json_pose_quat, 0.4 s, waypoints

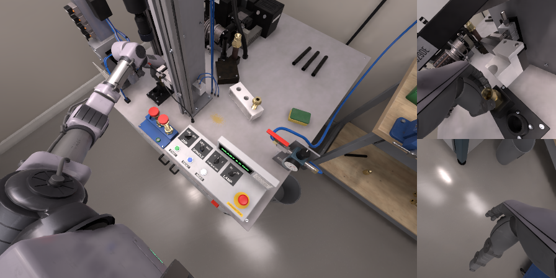R 7 -414 589, -67 -19 -71, 73 -5 -68, 96, tips 15 -12 123, 26 106 124, 5 106 125, -16 106 122, -40 102 103. L 523 604 948, 0 0 -100, -97 26 0, 25, tips 15 -26 124, 22 -66 125, 5 -66 126, -12 -43 56, -28 -40 51. Base. Head 40 68. Camera 204 36 1635, 29 24 -93, 64 -77 0
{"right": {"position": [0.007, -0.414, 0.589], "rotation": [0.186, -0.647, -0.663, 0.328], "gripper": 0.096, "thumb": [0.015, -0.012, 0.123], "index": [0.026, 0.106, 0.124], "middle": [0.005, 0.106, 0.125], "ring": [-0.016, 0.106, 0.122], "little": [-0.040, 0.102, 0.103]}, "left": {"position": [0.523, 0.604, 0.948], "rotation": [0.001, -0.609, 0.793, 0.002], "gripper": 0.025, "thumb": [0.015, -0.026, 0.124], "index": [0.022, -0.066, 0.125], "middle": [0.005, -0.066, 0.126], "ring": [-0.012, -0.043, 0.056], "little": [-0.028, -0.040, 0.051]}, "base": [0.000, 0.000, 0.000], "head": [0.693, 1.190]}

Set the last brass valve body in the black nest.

{"right": {"rotation": [0.186, -0.644, -0.666, 0.326], "index": [0.026, 0.105, 0.124]}, "left": {"position": [0.523, 0.605, 0.939], "rotation": [0.001, -0.610, 0.793, 0.003], "gripper": 0.010, "thumb": [0.020, -0.063, 0.108], "index": [0.021, -0.047, 0.118], "middle": [0.005, -0.043, 0.114], "ring": [-0.012, -0.044, 0.055]}, "head": [0.690, 1.189]}
